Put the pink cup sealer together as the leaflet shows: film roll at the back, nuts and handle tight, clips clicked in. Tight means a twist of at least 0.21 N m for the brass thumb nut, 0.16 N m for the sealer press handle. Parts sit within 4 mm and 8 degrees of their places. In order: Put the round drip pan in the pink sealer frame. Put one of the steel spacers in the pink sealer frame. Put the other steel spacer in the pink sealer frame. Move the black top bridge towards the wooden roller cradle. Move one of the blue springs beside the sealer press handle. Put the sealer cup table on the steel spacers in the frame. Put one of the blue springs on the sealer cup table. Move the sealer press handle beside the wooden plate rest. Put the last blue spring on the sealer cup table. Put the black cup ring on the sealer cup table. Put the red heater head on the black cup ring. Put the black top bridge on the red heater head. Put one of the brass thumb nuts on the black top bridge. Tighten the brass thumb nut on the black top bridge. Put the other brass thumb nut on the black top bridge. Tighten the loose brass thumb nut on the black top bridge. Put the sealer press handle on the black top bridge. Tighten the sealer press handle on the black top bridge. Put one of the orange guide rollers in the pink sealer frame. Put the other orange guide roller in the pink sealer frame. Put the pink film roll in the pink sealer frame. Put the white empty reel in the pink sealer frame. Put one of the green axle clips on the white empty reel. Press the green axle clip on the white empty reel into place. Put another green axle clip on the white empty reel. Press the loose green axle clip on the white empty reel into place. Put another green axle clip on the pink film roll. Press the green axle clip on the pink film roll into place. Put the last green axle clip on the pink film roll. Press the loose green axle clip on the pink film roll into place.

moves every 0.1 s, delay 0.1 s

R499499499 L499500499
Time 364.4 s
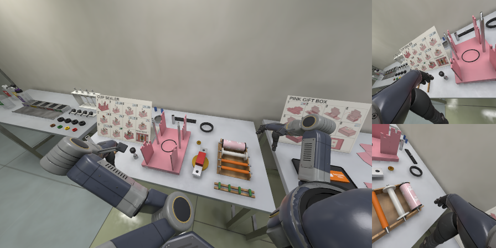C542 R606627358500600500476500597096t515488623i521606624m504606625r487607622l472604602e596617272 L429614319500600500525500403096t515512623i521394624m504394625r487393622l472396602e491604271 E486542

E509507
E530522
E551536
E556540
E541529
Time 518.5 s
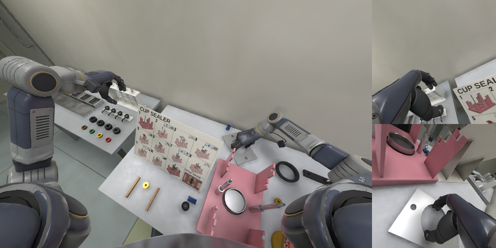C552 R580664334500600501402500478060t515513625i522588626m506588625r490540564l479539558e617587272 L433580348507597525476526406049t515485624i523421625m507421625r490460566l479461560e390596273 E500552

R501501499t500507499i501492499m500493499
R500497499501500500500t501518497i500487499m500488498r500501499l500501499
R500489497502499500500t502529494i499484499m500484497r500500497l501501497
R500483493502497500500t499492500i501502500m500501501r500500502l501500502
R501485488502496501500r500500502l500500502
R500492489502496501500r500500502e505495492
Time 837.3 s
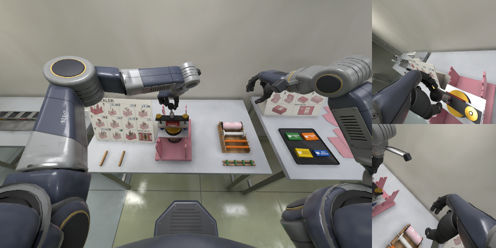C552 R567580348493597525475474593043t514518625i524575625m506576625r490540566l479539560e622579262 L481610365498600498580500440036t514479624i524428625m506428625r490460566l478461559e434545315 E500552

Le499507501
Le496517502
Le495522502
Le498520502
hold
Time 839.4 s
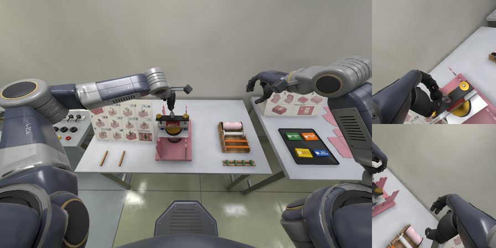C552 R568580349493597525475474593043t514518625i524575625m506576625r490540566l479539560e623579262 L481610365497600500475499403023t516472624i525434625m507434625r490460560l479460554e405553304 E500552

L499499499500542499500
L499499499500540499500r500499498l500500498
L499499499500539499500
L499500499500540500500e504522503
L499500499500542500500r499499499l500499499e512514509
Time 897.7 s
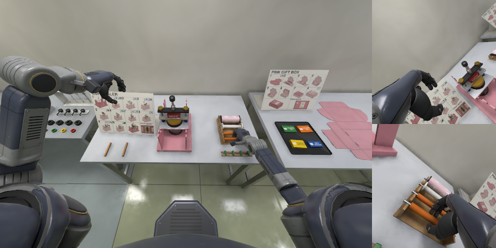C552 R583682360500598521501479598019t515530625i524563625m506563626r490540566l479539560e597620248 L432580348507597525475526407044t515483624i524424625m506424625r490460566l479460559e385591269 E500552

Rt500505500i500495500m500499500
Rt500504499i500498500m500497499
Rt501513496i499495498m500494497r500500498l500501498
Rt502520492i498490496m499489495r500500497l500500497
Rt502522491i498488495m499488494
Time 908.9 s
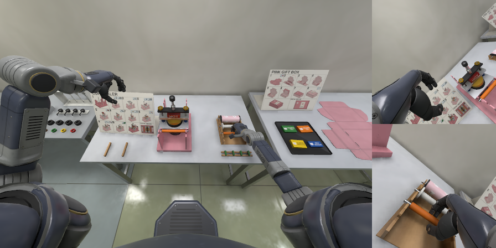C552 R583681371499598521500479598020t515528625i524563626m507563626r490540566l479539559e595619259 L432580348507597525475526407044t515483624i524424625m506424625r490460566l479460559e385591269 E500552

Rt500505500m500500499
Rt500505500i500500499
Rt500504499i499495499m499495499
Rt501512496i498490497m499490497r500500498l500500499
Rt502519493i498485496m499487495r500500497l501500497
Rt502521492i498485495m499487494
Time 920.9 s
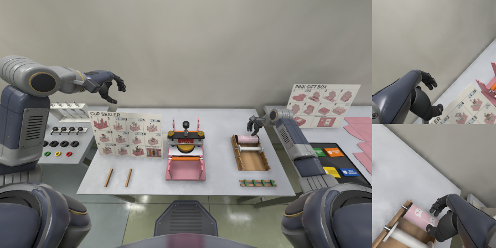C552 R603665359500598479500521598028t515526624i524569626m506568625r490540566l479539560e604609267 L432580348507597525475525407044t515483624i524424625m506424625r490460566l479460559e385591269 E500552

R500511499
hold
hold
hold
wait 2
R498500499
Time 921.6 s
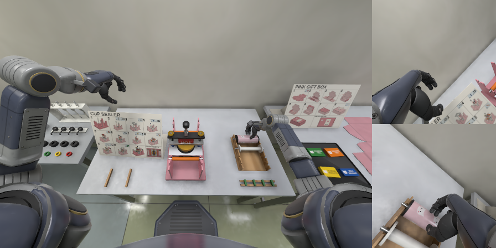C552 R603670359500598479500521598028t515526624i524569626m506568625r490540566l479539560e603610267 L432580348507597525475525407044t515483624i524424625m506424625r490460566l479460559e385591268 E500552

hold
hold
hold
Rt500491501i500508500m500509500
Rt500482501i500517500m500517500
Rt500476500i500523500m500524500
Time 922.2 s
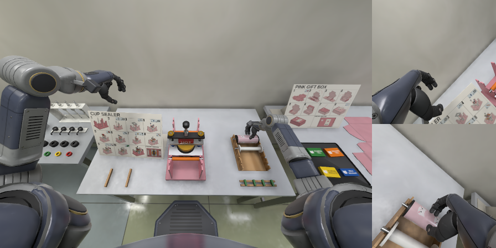C552 R602670359500598479500521598037t515521625i524573626m506573626r490540566l479539560e603610267 L432580348507597525475525407044t515483624i524424625m506424625r490460566l479460559e385591268 E500552

Rt500481500i499518500m500518500
hold
hold
hold
hold
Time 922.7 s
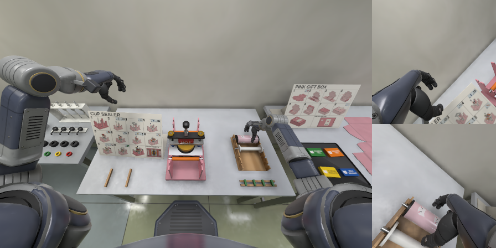C552 R603670359500598479500521598081t515499625i523594626m506594626r490540566l479539560e603610267 L432580348507597525475525407044t515483624i524424625m506424625r490460566l479460559e385591268 E500552

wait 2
R500512500t500506500i500494500m500492500
R500525500t500510500i500490500m500489500
R499527500t500510500i500490500m500488500
R500520500t500509500i500491500m500488500
R500511499t500509500i500490500m500489500
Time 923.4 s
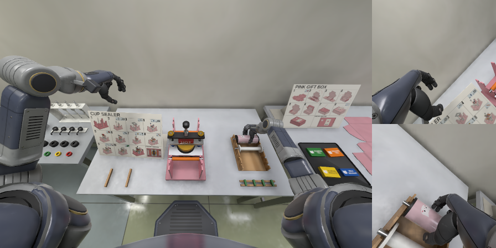C552 R602680360500598479500521598058t515509625i523583626m506581626r490540566l479539560e600612268 L432580348507597525475525407044t515483624i524424625m506424625r490460566l479460559e385591268 E500552

Rt500509499i500490499m500498499
R500500498t500497499i500494499m500501499
Rt501508499m500493498r500500499l500500499
Rt501520497i499490498m500486497r500500497l501500497
Rt502531494i499485497m499482495
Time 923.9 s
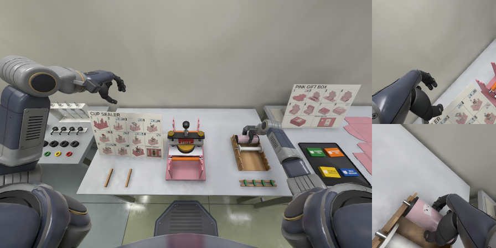C552 R603681360500598479500521598050t515513624i523578625m507578625r490540565l479539559e599612268 L432580348507597525475525407044t515483624i524424625m506424625r490460566l479460559e385591268 E500552

Rr500500497
Rt502531493i499483497m499481495r500500497l501500497
hold
Rr500500497
R500499498500500501500r500500497l500500498
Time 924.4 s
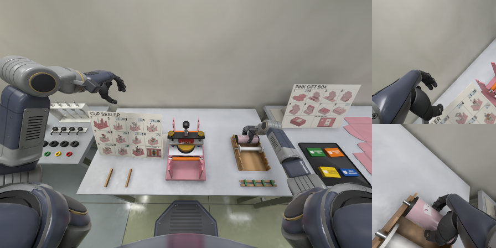C552 R603681360500598479500521598049t515514624i524578625m506578625r491540560l480539555e599612268 L432580348507597525475525407044t515483624i524424625m506424625r490460566l479460559e385591268 E500552

hold
hold
R500481498r499501498l500501498
R500463498e512491497
R501449499e515486498
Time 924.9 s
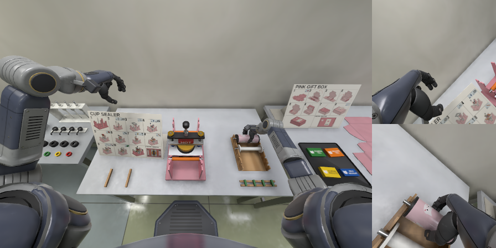C552 R602674359500598479500521598049t515514624i524578625m506578626r490540557l479540552e601611266 L432580348507597525475525407044t515483624i524424625m506424625r490460566l479460559e385591268 E500552

R498443500r500502499l500501499e514485501
R492443501e512485505
R483449502e509486508
R468462503e502491511
R454474504e496496515
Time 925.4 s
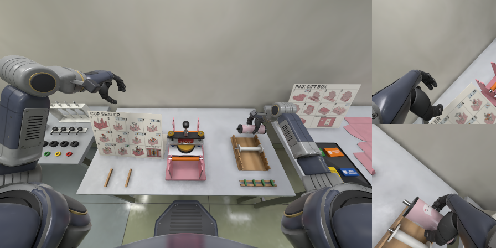C552 R595649360499598480500520598049t515514624i524578625m506578626r490542556l478541551e606605269 L432580348507597525475525407044t515483624i524424625m506424625r490460566l479460559e385591268 E500552

R448481504e493497518
R447483505e491496521
R448483505e489495523
R448483504e487495525
R448483504e486493527
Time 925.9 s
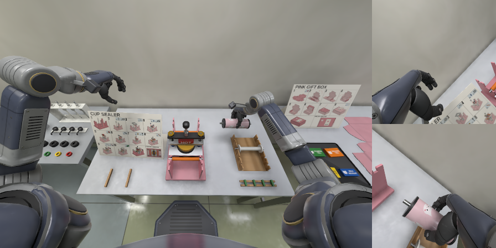C552 R566640363500598479500521598049t515514624i524578625m506578626r490542556l478541551e601603280 L432580348507597525475525407044t515483624i524424625m506424625r490460566l479460559e385591268 E500552

R448483505e483492529
R448484504e480491530
R448484504e478489530
R448483504e475488530
R448483505e471486530
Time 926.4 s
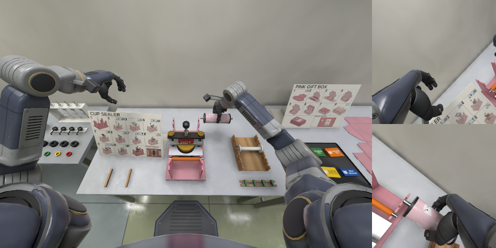C552 R538632366500598479500521598049t515514624i524578625m506578626r490542556l478541551e590598295 L432580348507597525475525407044t515483624i524424625m506424625r490460566l479460559e385591268 E500552

R449484504e469485528
R449484504e466485526
R448485504e463485524
R449489504e462485521
R458505503
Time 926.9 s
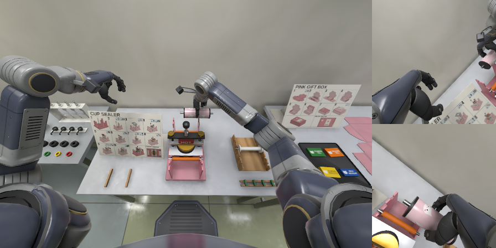C552 R509625369500598479500521598049t515514624i524578625m506578626r490542556l478541551e571590309 L433580348507597525475525407044t515483624i524424625m506424625r490460566l479460559e385591268 E500552

R469521502
R484526500
R496522499
R502512499
hold
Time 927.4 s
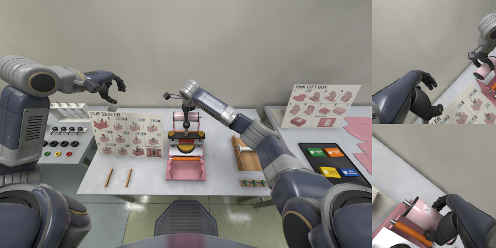C552 R500636369500598479500521598049t515514624i524578625m506578626r490542556l478541551e564594308 L433580348507597525475525407044t515483624i524424625m506424625r490460566l479460559e385591268 E500552

hold
hold
hold
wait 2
R502498499
hold
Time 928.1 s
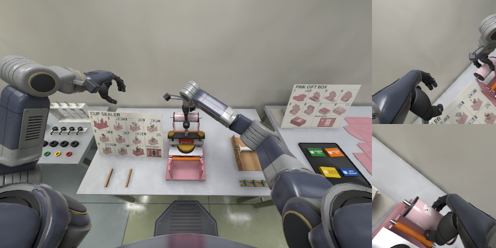C552 R500636369500598479500521598049t515514624i524578625m506578626r490542556l478541551e565594308 L433580348507597525475525407044t515483624i524424625m506424625r490460566l479460559e385591268 E500552

hold
hold
R501499498
R501501498
R501503499500500499500
R502503499
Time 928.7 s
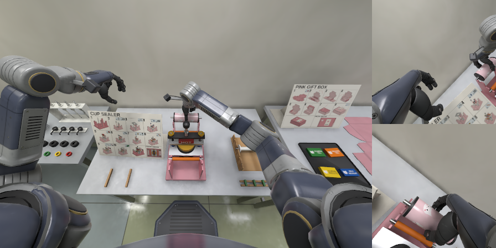C552 R501638370500598479500521598049t515514624i524578625m506578626r490542556l478541551e564594308 L433580348507597525475526407044t515483624i524424625m506424625r490460566l479460559e385591268 E500552

R501503499
R501504499
R501504499
R501504499
R501503499500499499500
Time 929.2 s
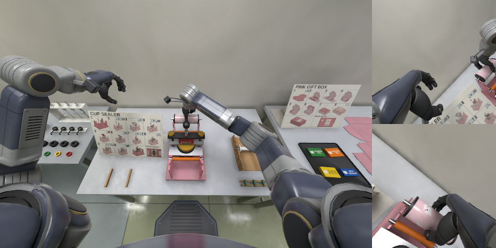C552 R501641370500598479500521598049t515514624i524578625m506578626r490542556l478541551e564595308 L433580348507597525475525407044t515483624i524424625m506424625r490460566l479460559e385591268 E500552

R501503499
R501503499
R501504499
R501503499
R501503499
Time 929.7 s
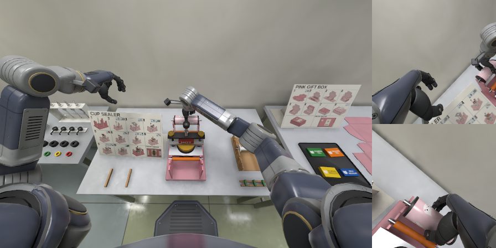C552 R501644370502598479500521598049t515514624i524578625m506578626r490542556l478541551e564596307 L433580348507597525475525407044t515483624i524424625m506424625r490460566l479460559e385591268 E500552

R501504499e500499501
R501504499e500499501
R501503499e499500500
R501503498e498501499
R501503498e499501499
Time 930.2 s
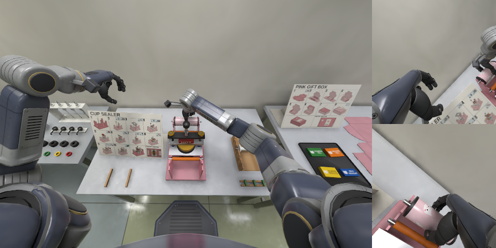C552 R501647370502598479500521598049t515514624i524578625m506578626r490542556l478541551e564597307 L433580348507597525475525407044t515483624i524424625m506424625r490460566l479460559e385591268 E500552

R501502498e499500500
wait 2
R501498499t502527494i498485497m500484495r500501500l500501500
R501499499t501511499i499494500m500493499
Rt500499500i500501500m500501500r500499500l500499500
R502496499t500498500i501502500m500502500r500499500l500499500
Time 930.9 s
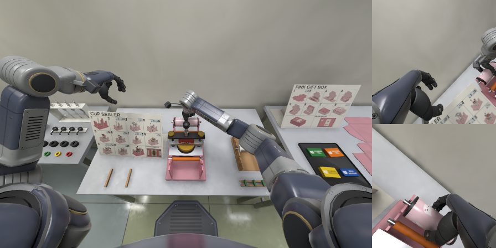C552 R501648370502598479500521598051t515513624i523579626m506578626r490542556l478542551e563597307 L433580348507597525475526407044t515483624i524424625m506424625r490460566l479460559e385591268 E500552

R501482502t500497500i500503500m500503500
R503467505t500497500i500503500m500503500
R513465503502500500500t500493500i500507500m500507500r500500503l500500502
R526473500503500500500t500495500r500499503l501499503
R541488498504500500500t500498500m500504499r500499507l501498506e533503491
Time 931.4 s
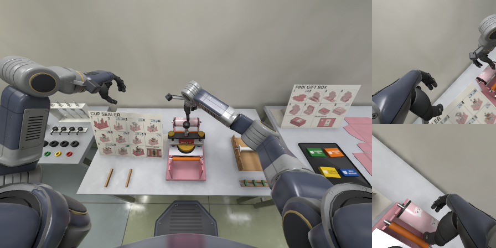C552 R506634372502598482500518598065t515506624i524586626m506586626r490541558l478540553e568593308 L433580348507597525475526407044t515483624i524424625m506424625r490460566l479460559e386591268 E500552

R551503498504500500500i500501500l501499505e539510482
R554510497504500500500l500500503e538515476
R554510497505500500500r500500502l500500502e536515472
R554510497505500500500r500500502l500500502e533514470
R554510498505500500500e530513468
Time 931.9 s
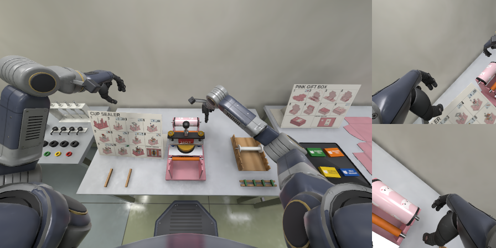C552 R534638371502600491500510600066t515506624i524587626m506587625r490540565l478539558e588600294 L432580348507597525475526407044t515483624i524424625m506424625r490460566l479460559e385591268 E500552

R554510498505500500500e526512467
R553510497505500500500r500500501e523511467
R553510497505500500500e520510467
R553510497505500501500e517509468
R554509498506501501500e514507470
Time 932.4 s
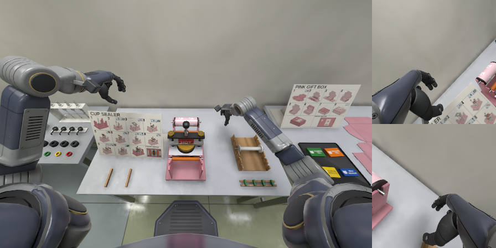C552 R564644371501600500499500600066t515506624i524587626m506587625r490540566l478539559e601606276 L432580348507597525475526407044t515483624i524424625m506424625r490460566l479460559e385591268 E500552

R554510498506501500500e511505472
R553510497505500500500e510503475
R553510497505500500500e508502478
R554510498505500500500e507501481
R554509498506500500500e507499485
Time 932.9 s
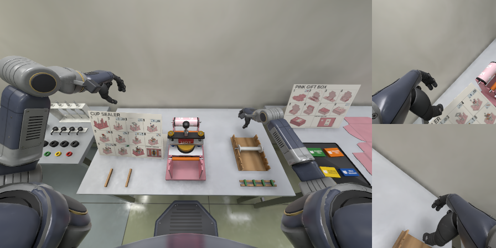C552 R593650371500599510500490599066t515506624i524587626m506587625r490540566l478539559e606608263 L432580348507597525475526407044t515483624i524424625m506424625r490460566l479460559e385591269 E500552

R553509497506500500500e507497488
R552510497505500500500
R548514498505500500500
R541518498504500500500
R525521498503500499500
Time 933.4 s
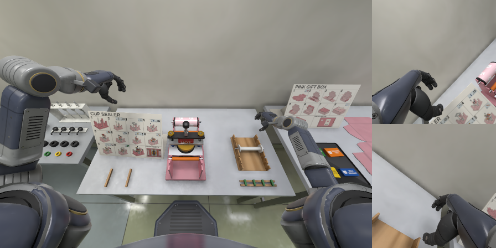C552 R620657371499598519500481598066t515506624i524587626m506587625r490540566l478539559e608608259 L432580348507597525475526407044t515483624i524424625m506424625r490460566l479460559e385591269 E500552

R510520499
R502512499
hold
R499499499500501500500
hold
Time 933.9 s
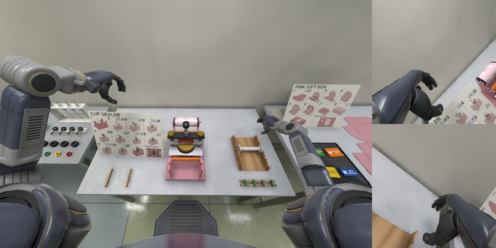C552 R623663371500598521500479598066t515506624i524587626m506587625r490540566l478539559e606609260 L432580348507597525475525407044t515483624i524424625m506424625r490460566l479460559e385591269 E500552

hold
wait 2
R499499499
R498499499
hold
hold
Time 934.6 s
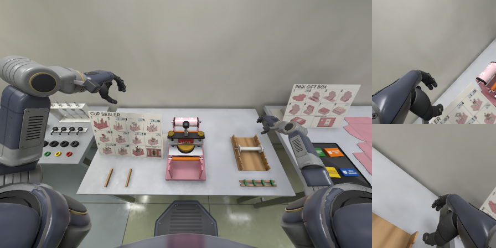C552 R622663371500598521501479598066t515506624i524587626m506587625r490540566l478539559e606609260 L432580348507597525475525407044t515483624i524424625m506424625r490460566l479460559e385591269 E500552

hold
B497502500
B488509500
B475518500
B464526500
B457531500
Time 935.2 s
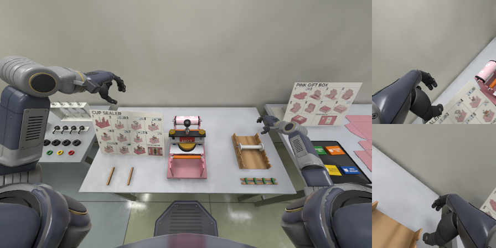C552 R621664369500598520501480598066t515506624i524587626m506587625r490540566l478539559e603609254 L432580347506597524475525406044t515483624i524424625m506424625r490460566l479460559e381591263 E500552

B456532500
B460529499
B468523499
B479514500
B492505500
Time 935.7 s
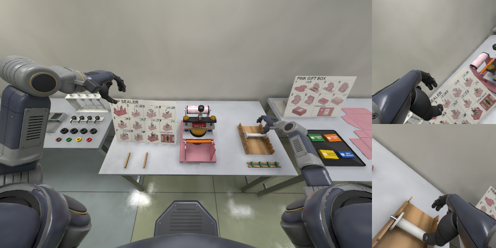C552 R623662372501598521500479598066t515506624i524587626m506587625r490540566l478539559e607609261 L433580349507597525475526407044t515483624i524424625m506424625r490460566l479460559e386591270 E500552

hold
hold
hold
hold
hold
